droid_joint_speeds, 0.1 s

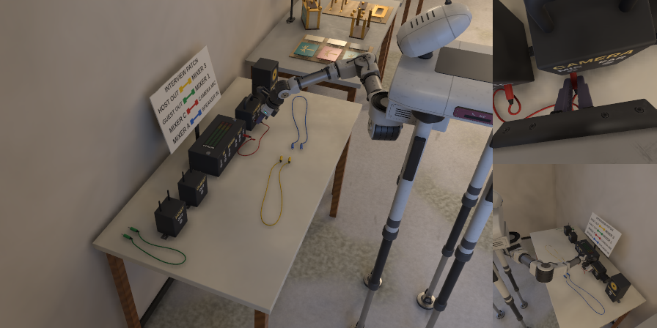R joints 71 99 -109 101 77 -45 38, 813 -199 54, 49 0 -87, 0 -100 1, 10. Torso joints 640. Base. Camera 138 1508 1361, 30 -70 -65, -92 -40 0

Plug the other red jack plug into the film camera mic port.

[-0.04, -0.02, 0.01, -0.07, 0.03, -0.01, -0.04, 1.00, 0.000, 0.000, 0.000, 0.00]
